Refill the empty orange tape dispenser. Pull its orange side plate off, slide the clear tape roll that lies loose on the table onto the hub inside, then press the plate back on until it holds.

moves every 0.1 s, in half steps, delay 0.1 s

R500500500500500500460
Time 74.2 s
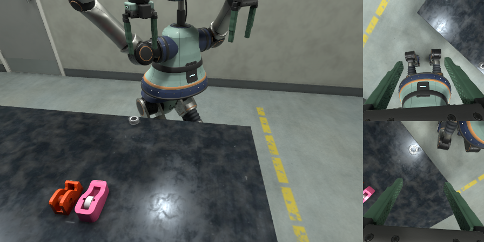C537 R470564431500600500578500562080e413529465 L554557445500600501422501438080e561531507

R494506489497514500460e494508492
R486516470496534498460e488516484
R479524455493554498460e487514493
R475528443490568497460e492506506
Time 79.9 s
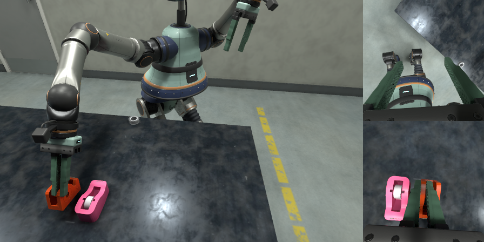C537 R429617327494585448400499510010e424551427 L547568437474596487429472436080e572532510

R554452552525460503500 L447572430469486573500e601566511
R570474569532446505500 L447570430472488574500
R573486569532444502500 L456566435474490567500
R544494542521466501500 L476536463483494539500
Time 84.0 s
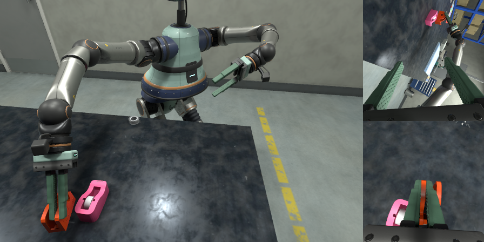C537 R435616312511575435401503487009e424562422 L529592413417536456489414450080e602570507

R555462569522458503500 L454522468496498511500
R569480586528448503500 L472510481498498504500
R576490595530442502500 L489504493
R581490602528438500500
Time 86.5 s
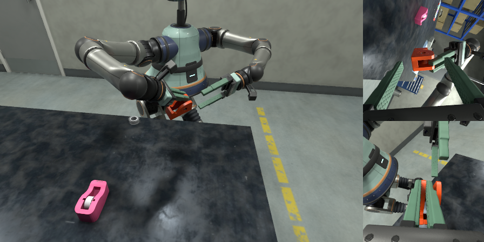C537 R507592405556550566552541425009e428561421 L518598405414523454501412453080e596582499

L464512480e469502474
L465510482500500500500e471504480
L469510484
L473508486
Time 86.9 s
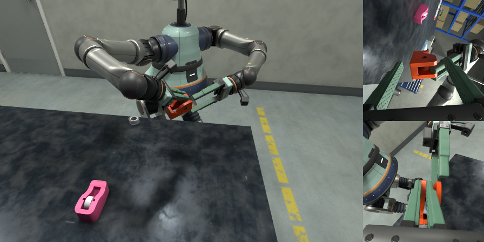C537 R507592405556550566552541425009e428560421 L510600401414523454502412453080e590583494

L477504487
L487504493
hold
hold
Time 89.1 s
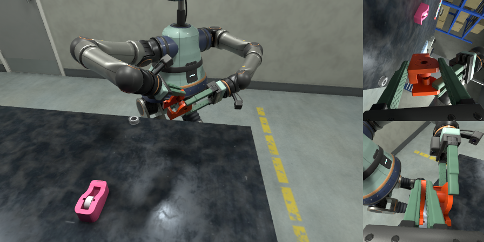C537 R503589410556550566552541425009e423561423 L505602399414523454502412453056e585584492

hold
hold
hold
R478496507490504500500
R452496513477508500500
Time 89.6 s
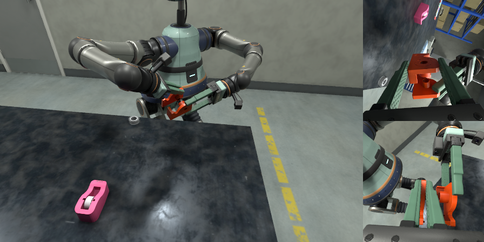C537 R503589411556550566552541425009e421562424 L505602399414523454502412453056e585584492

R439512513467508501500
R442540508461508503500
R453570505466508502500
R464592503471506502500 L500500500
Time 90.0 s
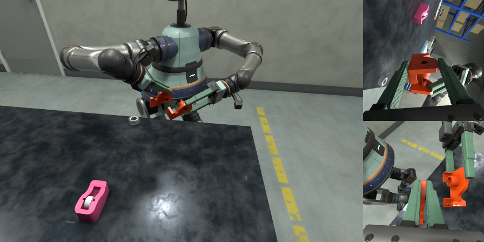C537 R491593413560564548546522414009e406574432 L505602399414523454502412453056e585584492

R471604502475506504500e475610533
R474602503478504502500e480602542
R478594502484502502500
R486582501490502503500
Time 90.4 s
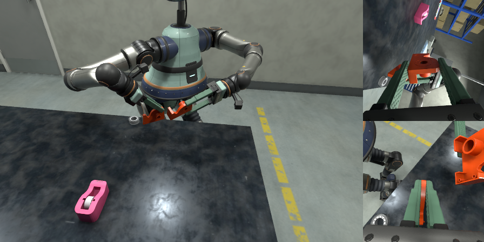C537 R484614414561572532542505409009e400598440 L505602399414523454502412453056e585584492

R494560502
R497538502498500501500
R500522500
R500514500
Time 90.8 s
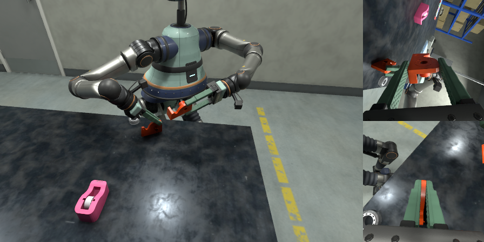C537 R483627414561574528541500409009e399607445 L505602399414523454502412453056e585584492

R500516500
hold
hold
R498508501501500502500
R500502503
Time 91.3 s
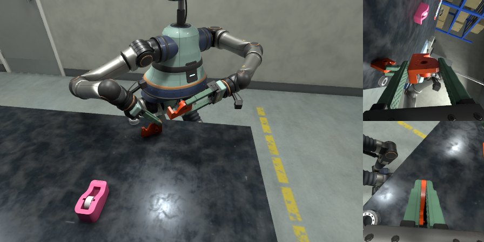C537 R483627414561574527541500409009e399607445 L505601399414523454502412453056e585584492

R498500504
hold
R500500500500500500500
R500500500
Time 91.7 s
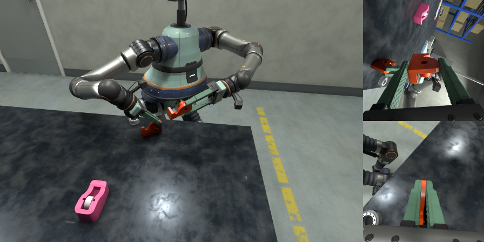C537 R482627414561574527541500409009e399608445 L505602399414523454502412453056e585584492

hold
R500500500500500500532
hold
hold
hold
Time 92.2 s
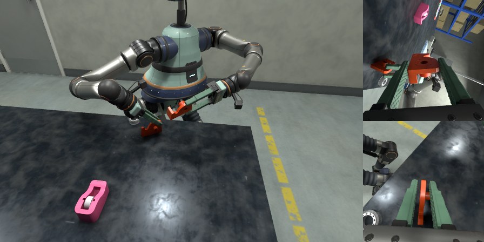C537 R482627415561574527541500409027e399608445 L505602399414523454502412453056e585584492

hold
hold
R499498498
R492490496
R485480494
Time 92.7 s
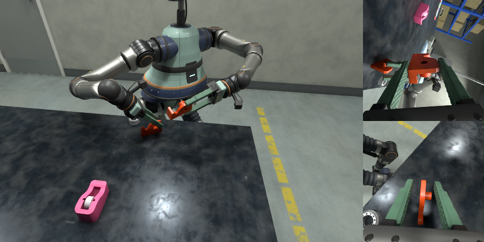C537 R482627414561574527541500409041e399608445 L505602399414523454502412453056e585584492

R478468492
R474460493
R465462505500506503500
R454470519498510507500
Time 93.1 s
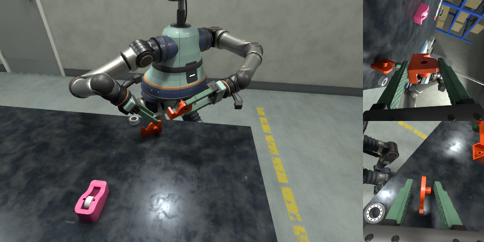C537 R478620413561574527541500409041e399607445 L505602399414523454502412453056e585584492

R437484537497516510500e486530544
R425496547497520512500e476526566
R419504552498520514500e470516578
R420506551498520514500e469504583
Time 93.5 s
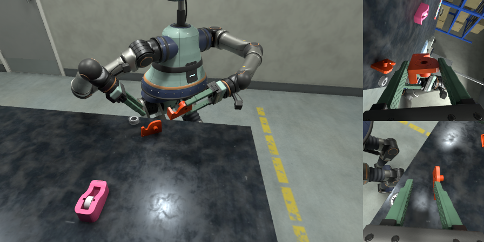C537 R464616420559579518529500404041e396613454 L505602399414523454502412453056e585584492

R428506545498518514500e472494581
R442504536499514511500e478490571
R466504522499508506500e488490543
R489502506500502503500
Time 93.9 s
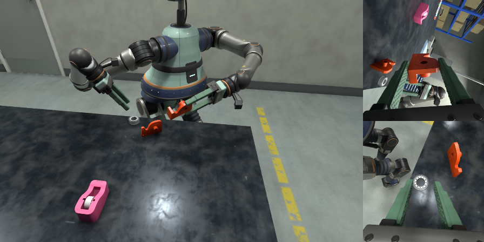C537 R449618429553584508515500401041e390613471 L505601399414523454502412453056e585584492

R500500500
hold
R500502500500500500522 L500500500501500502500
R503514500 L501500502513500510500
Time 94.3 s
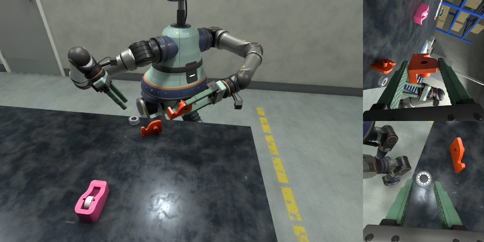C537 R447618430552585507514500401041e390613473 L505602399414523454502412453056e585584492

R507526499 L502502506527500517500
R509532498 L503504508536500525500
R508536501 L502504509541500529500
R508540501 L503502508540500527500
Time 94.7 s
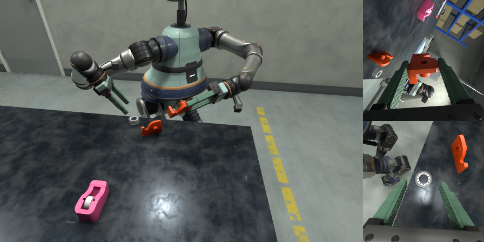C537 R449622430552585508514500401063e390614475 L506602400412520458512422438056e585586491

R508540501 L502502506532500521500
R510536500 L502502503518500513500
R510532500
R511528501
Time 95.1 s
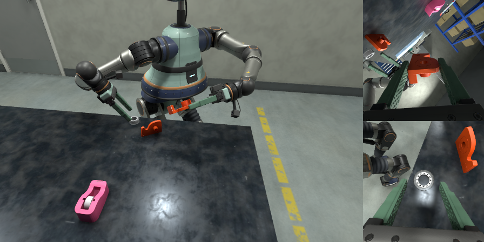C537 R451631430552585507514500401063e391618479 L506602401409515462523442422056e584588491

R512524503
R512520503
R510518503
R506510501
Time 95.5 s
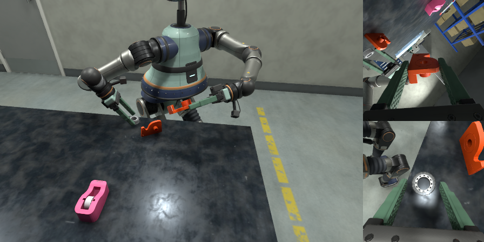C537 R453636430552585507514500401063e392619481 L506602401409515462523442422056e584588491

hold
hold
R500500500501498502460
R500500500501498502460
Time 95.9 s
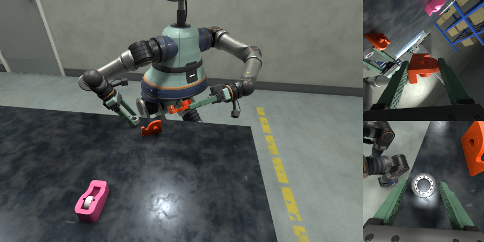C537 R454638430552585507514500401063e392620481 L507602401409515462523442422056e584588491

R500500500500500500460
R500500500500500500460
R500500500500500500490
R500500500500500500490
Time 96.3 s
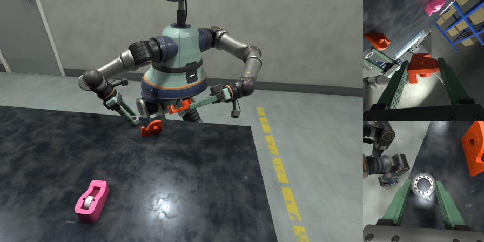C537 R454637430552585508515500401046e392619481 L507602401409515462523442422056e585588491

R500494500500500500490
R500466500e493484485
R503434498e490474465
R513412494496492498500e493464439
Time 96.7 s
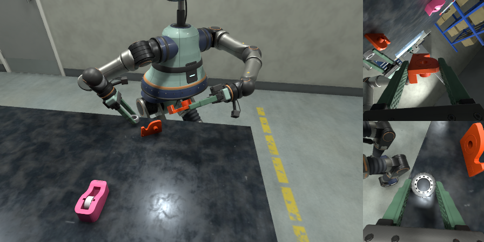C537 R454634430552585508515500401046e392618479 L506602401409515462523442422056e584588491

R528406488489482499500
R554416478478468497500
R576430470469454497500
R588438463463444496500
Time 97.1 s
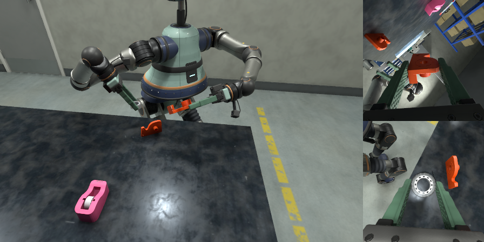C537 R460616428551586507528491404046e391609463 L506602401409515462523442422056e584588491

R593442462461440496500
R594442461461440496500
R594442461462442497500
R593442459462442497500
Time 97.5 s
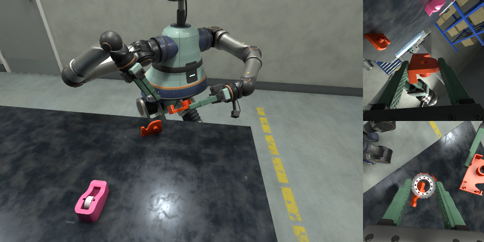C537 R480602420550586505565467432046e397591441 L506602401409515462523442422056e584588491

R588446460463444496500
R575464466470454498500
R558484469479468499500e543460471
R534502475488484497500e525488483
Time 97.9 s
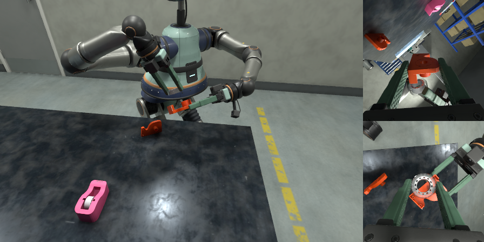C537 R499591412549587503585454473046e410572429 L507602401409515462523442422056e584588491

R515514483
R504512492
R500506497500500500500
hold
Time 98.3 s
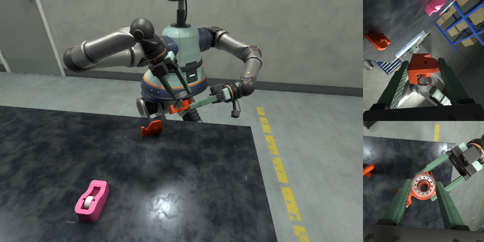C537 R504593408550587502586451482046e413571427 L507602401409515462523442422056e585588491

hold
hold
hold
hold
hold
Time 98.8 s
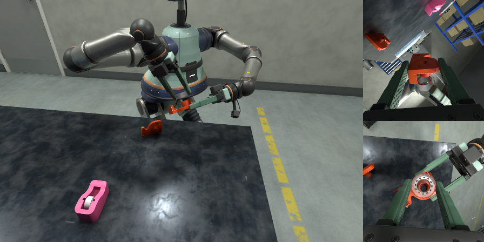C537 R504593408550587502586452482046e413571427 L507602401409515462523442422056e584588491

hold
hold
hold
hold
hold
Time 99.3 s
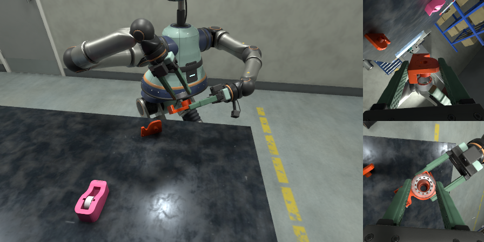C537 R504593408550587502586452482046e413571427 L506602401409515462523442422056e584588491

R502504496503496500500
R503506490507494499500
R503506488509494498500
R503506488508494497500
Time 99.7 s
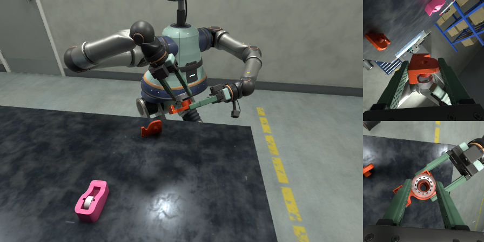C537 R504594407550587507586452483046e414570426 L506602401409515462523442422056e584588491

R504506492
R503506495
R502506499501500502500
R501504502
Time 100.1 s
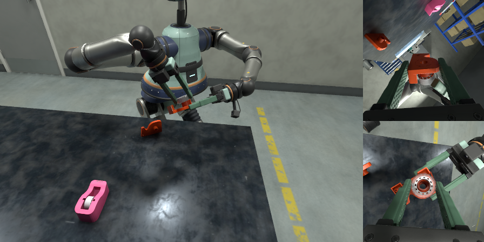C537 R505595405551586510586451483046e414571426 L507602401409515462523442422056e584588491

R501502504498502501500
R502502506493504501500
R501502502488506502500
R502504499487506503500
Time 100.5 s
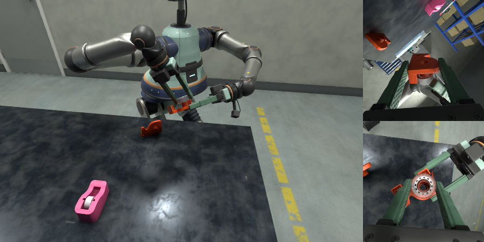C537 R505596406550586506586452483046e414571426 L506602401409515462523442422056e584588491

R503504498487506503500
R502502499491506502500
R502500499496504501500
hold
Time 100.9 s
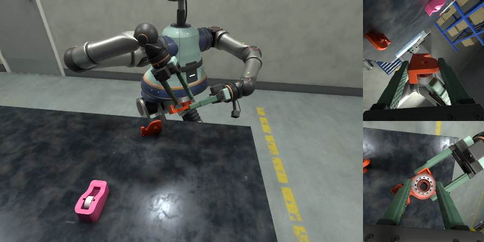C537 R506596406549587497586452483046e414570426 L507602401409515462523442422056e584588491

R500500500
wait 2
R502506496
R504512492
R505514491
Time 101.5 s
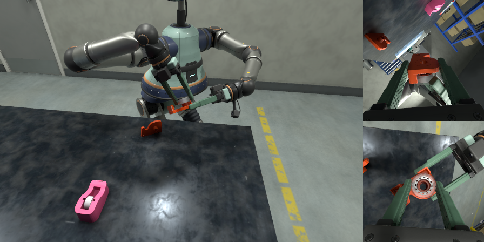C537 R506597405548587497586452483046e414570426 L507602401409515462523442422056e585588491

R504512492
R502506496
R502502499
hold
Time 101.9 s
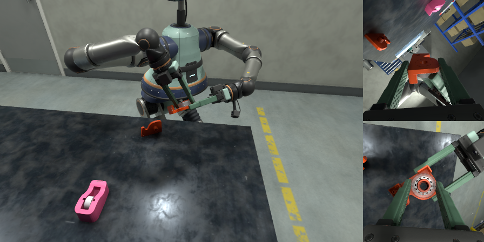C537 R507599404549587497586452483046e414571426 L507602401409515462523442422056e584588491

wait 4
R500500500500500500510
R500500500500500500508
hold
hold
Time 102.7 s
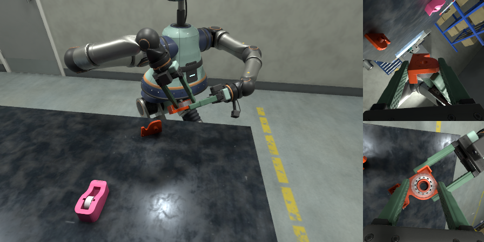C537 R507599404549587497586452483054e414571426 L506602401409515462523442422056e584588491

hold
R497492505
R490480513
R477472519
R461470521
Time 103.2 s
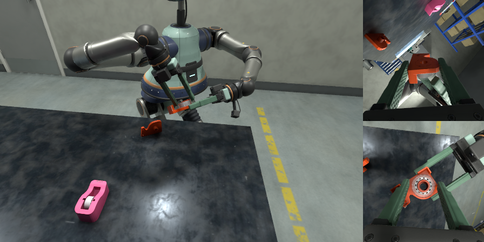C537 R505596405549587497586452483054e413570426 L506602401409515462523442422056e584588491

R433484515
R411502507
R398514500
R396520498503500500500
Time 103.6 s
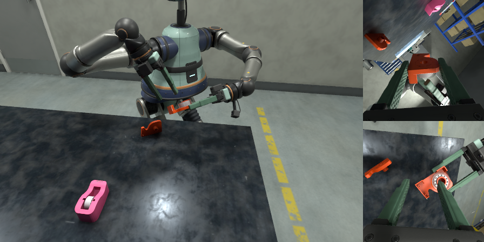C537 R489594408549587496586451483054e405577432 L506602401409515462523442422056e584588491

R412526499514510499500
R439530500526524497500
R467534503537536496500 L500500500
R487534506549544494500
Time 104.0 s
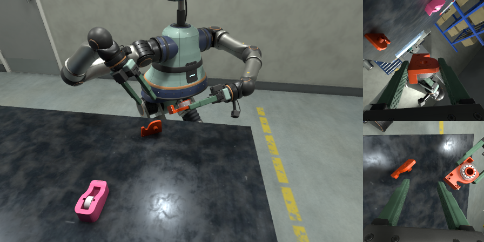C537 R473600408551586502581452466054e398591440 L507602401409515462523442422056e585588491

R498534507555548495500
R499534506554550498500
R499534506554548500500
R499536506555544502500
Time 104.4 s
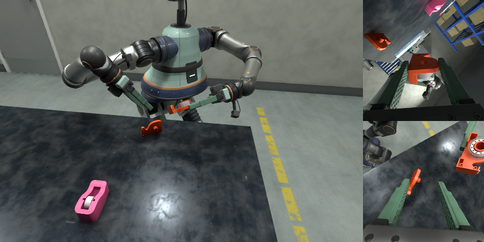C537 R472607409557580516559473424054e396595444 L506602401409515462523442422056e584588491

R499540506545534502500
R499540506530524502500
R500526503516512500500
R500508500
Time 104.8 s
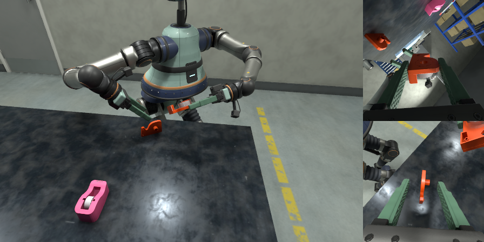C537 R472616410561575527540500408054e395598446 L506602401409515462523442422056e585588491

R500500500500500500500
R500500500
R500502500498500501464 L500500500499500498500
R508508504e497492502 L499500498488500492500
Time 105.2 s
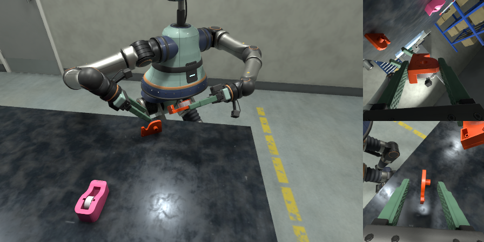C537 R472616410561574527540500408053e395598447 L506602401409515462523442422056e585588491

R519514508 L496498495476500483500
R526520510 L497496492466500476500e503480500
R529522510500498500500 L497496492458500472500
R527522512e505506493 L497498492460500473500
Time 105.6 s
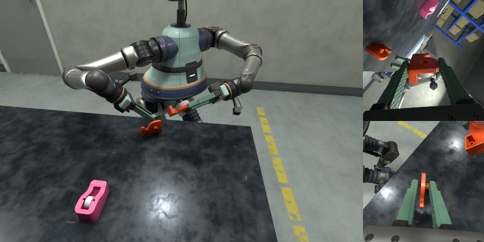C537 R476619412561575527540500408018e395597447 L506602400411520458513424436056e585586491

R526524510e505506493 L498498494467502478500
R522522508498500501500e502504499 L498498497482502487500
R520522509e500502500 L499498498493500495500
R516520508e498500501
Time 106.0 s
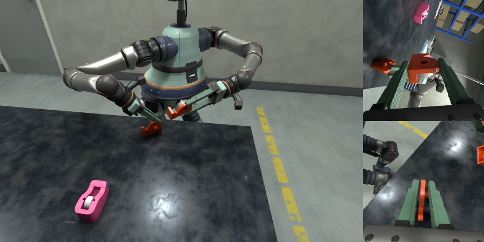C537 R482624414560575527541500409018e396597445 L505601399414523455501412453056e585584491

R515518506
R508510504
hold
R500500500
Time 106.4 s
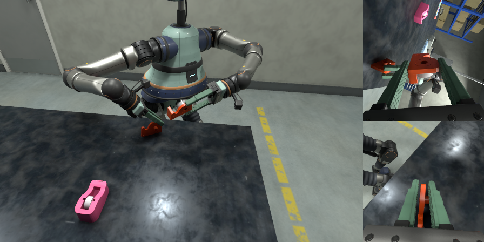C537 R484627415560575527541500409018e396597445 L505602399414523455501412453056e585584491

hold
R500500500500500500482
R500500500
hold
hold
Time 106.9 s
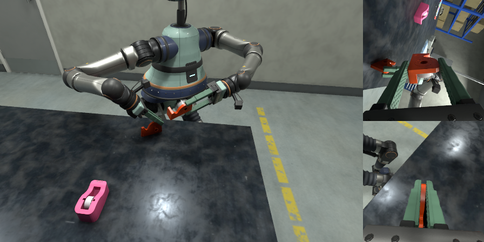C537 R484627415560575527541500409009e396597445 L505602399414523455501412453056e585584491

R500496500
R503474500502500499500
R507444499504498499500
R519422498514496499500
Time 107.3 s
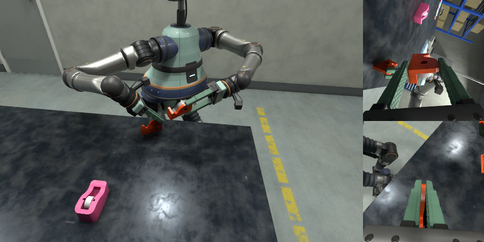C537 R485623415561575528541501409009e396597445 L505602399414523455501412453056e585584491

R533408497524494498500
R546404497534492498500
R552406497542492498500
R552410494542492498500
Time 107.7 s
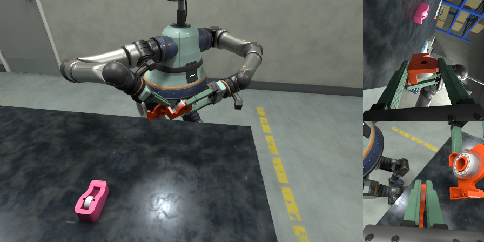C537 R492604415559566546546519413009e403583434 L505602399414523455501412453056e585584491

R551418493539492497500e568442454
R544446491529494498500e558466464
R536476487516498498500e543476476
R526494484507500499500e530480486
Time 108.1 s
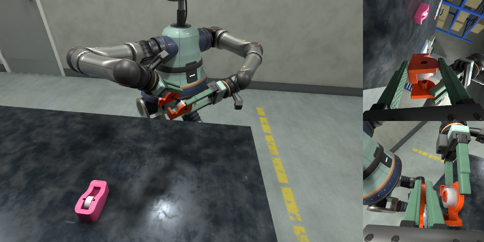C537 R502589413556552564551540424009e417570424 L505602399414523455501412453056e585584491

R517506486502500499500e521486491
R509508493
hold
R500500500
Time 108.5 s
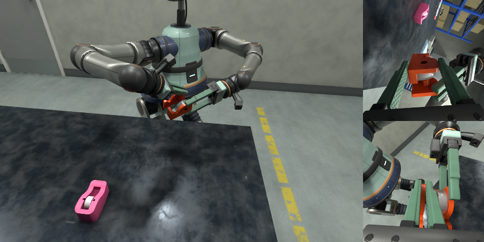C537 R506590411557550565551541424009e422566422 L505602399414523455501412453056e585584491

hold
R500500497
R504504492499510508500
R507508487498522514500
R507506487497518510500
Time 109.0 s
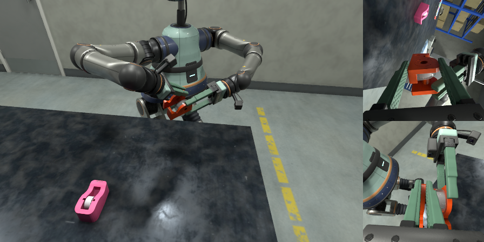C537 R506590409558553562545542422009e422566422 L505602399414523455501412453056e585584491

R505504491
R505502496
R503500500
R504498502500498500500
